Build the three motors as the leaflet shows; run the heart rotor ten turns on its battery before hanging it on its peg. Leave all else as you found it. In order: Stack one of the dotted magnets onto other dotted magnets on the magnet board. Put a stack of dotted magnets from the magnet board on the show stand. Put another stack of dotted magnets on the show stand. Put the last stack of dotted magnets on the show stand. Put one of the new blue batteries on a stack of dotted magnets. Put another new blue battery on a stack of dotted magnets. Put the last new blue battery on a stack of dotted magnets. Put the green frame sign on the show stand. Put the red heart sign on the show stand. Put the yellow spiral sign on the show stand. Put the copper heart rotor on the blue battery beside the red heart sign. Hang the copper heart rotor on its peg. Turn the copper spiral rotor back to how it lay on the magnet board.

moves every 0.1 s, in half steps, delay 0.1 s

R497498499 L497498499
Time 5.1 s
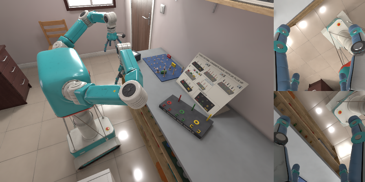C545 R487635407500600500448500585126t500427623i572500623m500572623r428500623e499594337 L457617488500600500552500414126t500573623i573500623m500427623r427500623e403578532

R497492499 L497492499
R497480499e506502504 L497480499e508500504
R499464498e509496507 L497464497e510492505
R500454500e506484506 L499454498e509480501
R497446499e505476509 L497446499e508474497
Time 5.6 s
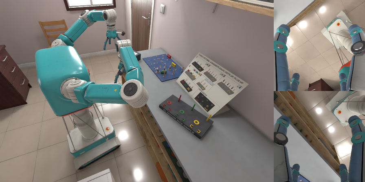C545 R487629407500600500448500585126t500427623i572500623m500572623r428500623e500594338 L457612488500600500552500414126t500573623i573500623m500427623r427500623e404577532

R497446499e503474508 L497446499e506470498
R498452501e502472506 L497452499e504470499
R498460501e501472504 L500460500e502472499
R499460498e501474502 L500460500e502472499
R499460498e501476504 L499460498e504472499
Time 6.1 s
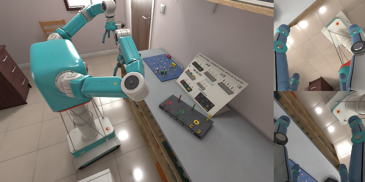C545 R487617407499600500448500585126t500427623i572500623m500572623r428500623e501586340 L457599488500600500552500414126t500573623i573500623m500427623r427500623e405569532

R498460501e502474506 L499460498e504472499
R498464501e502478506 L498464501e504474501
R499472498e503482501 L498474501e504480505
Re503496501 Le505494502
hold
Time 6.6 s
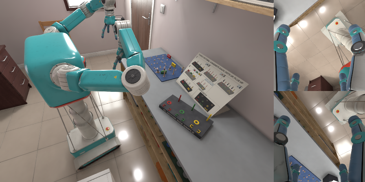C545 R487608407500600500448500585126t500427623i572500623m500572623r428500623e502579341 L457590488500600500552500414126t500573623i573500623m500427623r427500623e406561532

hold
hold
hold
hold
B501500493
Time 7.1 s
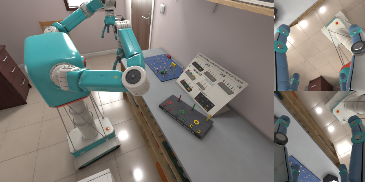C545 R487608407499600500447500585126t500427623i572500623m500572623r428500623e502580341 L457591488500600501552500414126t500573623i573500623m500427623r427500623e406562532

B503500482
B504500468
L499496496 B506499456
B508497447
L504498499 B509495440
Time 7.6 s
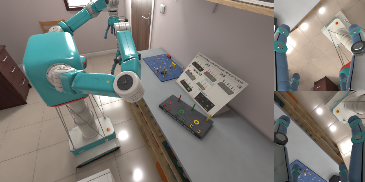C545 R486608398500600500457500590126t500427623i572500623m500572623r428500623e496580333 L466590481501600500542500409126t500573623i573500623m500427623r427500623e418562531

R501498497 B510494435
B511491436
B511488439
B511486442
B511483446
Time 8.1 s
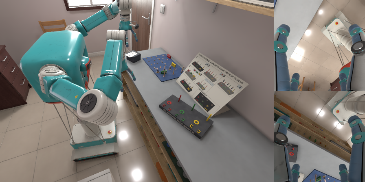C545 R482608374499600500484500599126t500427623i572500623m500572623r428500623e473580309 L486591460500600500515500401126t500573623i573500623m500427623r427500623e453562521

B510481452
B509478463
B509477469
B509475475
B508474487
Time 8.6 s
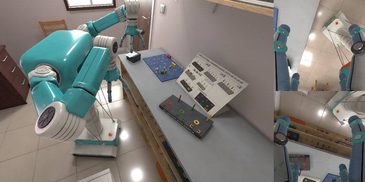C545 R474608358500600500505500600126t500427623i572500623m500572623r428500623e451580296 L496590442501600500494500400126t500573623i573500623m500427623r427500623e478562508

R501498502 B506473499
L495496504
hold
hold
hold
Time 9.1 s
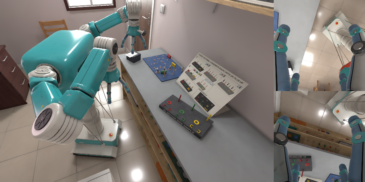C545 R475608357499600500507500600126t500427623i572500623m500572623r428500623e449580295 L498591440501600500492500400126t500573623i573500623m500427623r427500623e482562506

hold
B501500498
B504500491
B511500477
R499498498 B517499465
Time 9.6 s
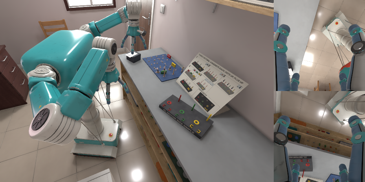C545 R473608356500600500509500600126t500427623i572500623m500572623r428500623e448580295 L498590438501600500490500400126t500573623i573500623m500427623r427500623e483562505

L505500496 B522498457
B525498449
R497498499 B528496447
B530493447
B531492448
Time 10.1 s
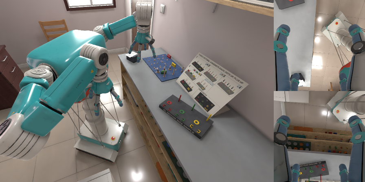C545 R468608338500600500532500595126t500427623i572500623m500572623r428500623e430580286 L512590413501600500467500405126t500573623i573500623m500427623r427500623e510562483

B531490449
B529488454
L499498498 B526486461
B523484470
B518482482
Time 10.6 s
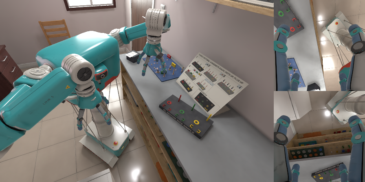C545 R460608322499600500555500584126t500427623i572500623m500572623r428500623e409580280 L521591383501600500445500417126t500573623i573500623m500427623r427500623e538562450

R501496504 L499496504 B513481494
R497496503 B507480507
R497496503
hold
hold
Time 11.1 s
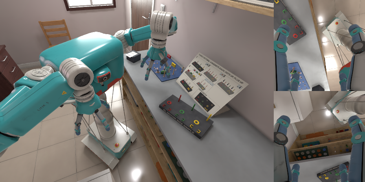C545 R462608318499600500557500582126t500427623i572500623m500572623r428500623e407580278 L525590377501600500442500419126t500573623i573500623m500427623r427500623e545562441

R497498499
hold
hold
B500500500
Li504500498r496500498
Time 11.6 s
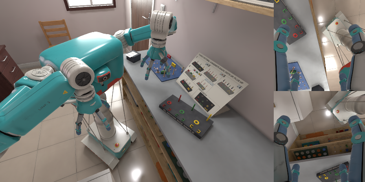C545 R462608318499600500557500582126t500427623i572500623m500572623r428500623e408580278 L525590377501600500442500419126t500573623i573500623m500427623r427500623e545562441

Li512500494r488500494
Li515500492r485500492
R494496502 L496496501i516500491r484500491
Li513500491r487500491
Li510500492r490500492
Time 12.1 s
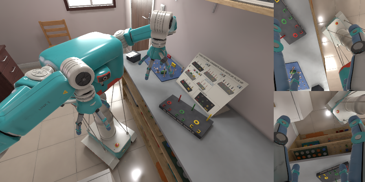C545 R462608318499600500557500582126t500427623i572500623m500572623r428500623e408580278 L525590377501600500442500418126t500573623i588500615m500427623r411500615e545562441

hold
L496496501
L499498504t500495500m500505500
L510506516t500488500m500512500e506494523
L523514534500498500500t500488500m500512500e510488547
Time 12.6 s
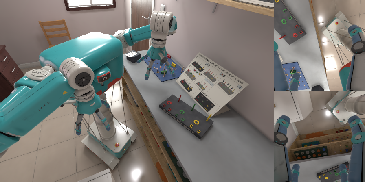C545 R462608318499600500557500582126t500427623i572500623m500572623r428500623e408580278 L525591377501600500442500419126t500570623i596500608m500430623r404500608e545562441

L538524554500494500500t500490500m500511500e515486571
L549534567500492500500t500493500m500511500e521502584
R501498502 L556538576498492501500t500495500m500511500
L560540579500492500500t500495500m500511500
L560540579500492500500t500495499m500511499
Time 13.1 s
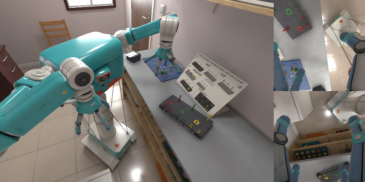C545 R462608318499600500557500582126t500427623i572500623m500572623r428500623e408580278 L537600394500600500447500415094t500555624i596500608m500448623r404500608e549562460

L558540579500492500500t500493499m500511496
L558540579500492500500t500492500m500512493
L558540579500494500500t500492500m500513489
L558540579500494500500t500492498m500512491
L558540579500492500500t500492495m500511494e482514574
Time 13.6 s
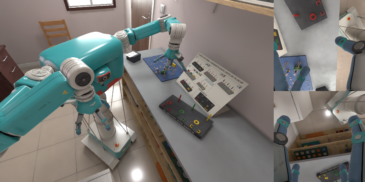C545 R462608318499600500557500582126t500427623i572500623m500572623r428500623e408580278 L554612416500600499453499412065t500545623i596500608m500466615r404500608e551570484

L558540579502492499500t500490492m500511498e478508569
L556542580502492499500t500487490m500506499
L553544583500492500500t500488493m500505500
L547544585500492500500t500491496m500504500
L538542590499492498500t500494499
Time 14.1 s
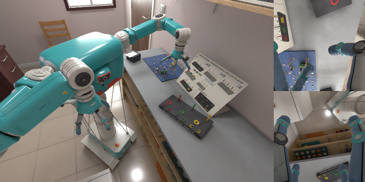C545 R462608318499600500557500582126t500427623i572500623m500572623r428500623e408580278 L569624438500600500460500408037t500528612i596500608m500478611r404500608e545574503

L528544592499492498500t500496499
L518544593500492500500t500496500
L511544596500492500500t500497499m500501499
L500544597500492500500t500494498i498500502m500506497r502500502
L490544599502492499500t500497500i500500501m500501500r500500501
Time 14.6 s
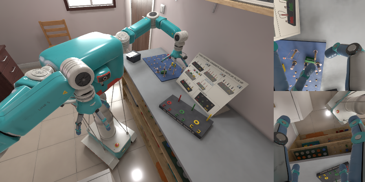C545 R462608318499600500557500582126t500427623i572500623m500572623r428500623e408580278 L575637464500600499467499406028t500522611i596500608m500481611r404500608e534574519

L483542597502492499500t500497499i499500501m500505498r501500501
L480542594500492500500t500500501i500500499m500498501r500500499
L476542595500492500500
L476540595500492500500t500501501i503500497r497500497
L477542597500492500500i503500497m500498501r497500497
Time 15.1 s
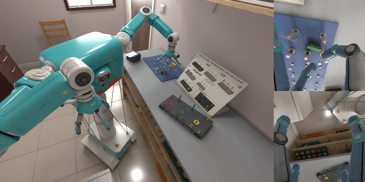C545 R462608318499600500557500582126t500427623i572500623m500572623r428500623e408580278 L570650490500600500474500403023t500519611i593500611m500482610r407500611e519569530

L477542597500492500500
L476542595500492500500r497500497
L474542596500492500500
L474540596502492499500
L476540595502492499500e488504508
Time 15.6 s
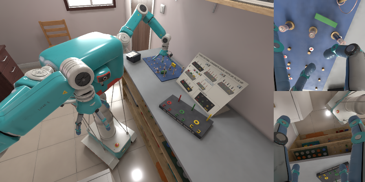C545 R462608318499600500557500582126t500427623i572500623m500572623r428500623e408580278 L563662516500600500482500402025t500519611i593500611m500481611r407500611e510565533

L476542595500492500500
L478542595500494500500
L479538590502494499500
L480532577502494499500
L484524557500496500500
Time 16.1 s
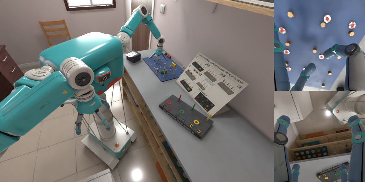C545 R462608318499600500557500582126t500427623i572500623m500572623r428500623e408580278 L557674541500600500489500401025t500519611i593500611m500481611r407500611e509567535

L491514535500498500500
L495506517
hold
hold
hold
hold
